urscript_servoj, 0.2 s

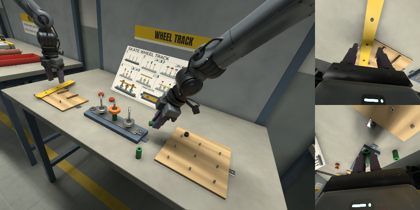R joints 64 55 -122 105 -24 -9 3, 312 -217 923, 1 38 -92, -82 -52 -22, 18. L joints 68 60 -122 88 -39 -9 -49, 364 429 906, 0 0 -100, 24 -97 0, 56. Torso joints 659. Base. Camera -109 -365 1255, 82 30 -49, 41 -90 14
servoj([1.1210, 0.9547, -2.1289, 1.8264, -0.4269, -0.1549, 0.0474]) # right
rq_move(207) # right
servoj([1.1922, 1.0395, -2.1278, 1.5363, -0.6821, -0.1657, -0.8492]) # left
rq_move(104) # left
set_torso([0.659])
set_base([0.000, 0.000, 0.0000])

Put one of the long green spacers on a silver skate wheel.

servoj([1.1074, 0.9952, -2.1416, 1.8456, -0.3289, -0.1156, -0.1292]) # right
rq_move(255) # right
servoj([1.1908, 1.0381, -2.1280, 1.5338, -0.6803, -0.1651, -0.8497]) # left
set_base([0.000, 0.000, -0.0004])
